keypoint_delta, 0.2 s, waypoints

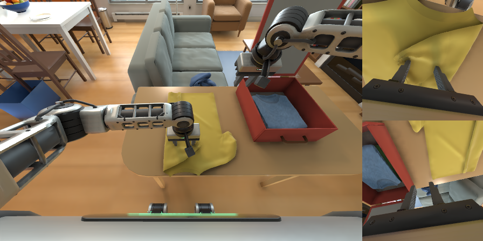R 225 311 393, 0 94 34, -100 0 1, 33. L 13 496 241, 5 100 7, -100 5 0, 60. Base. Head 0 54. Camera 514, 0 81 58, 100 0 0

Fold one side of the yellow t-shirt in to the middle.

R500500500500500500500500500 L504501500498501500506500500 B500500500
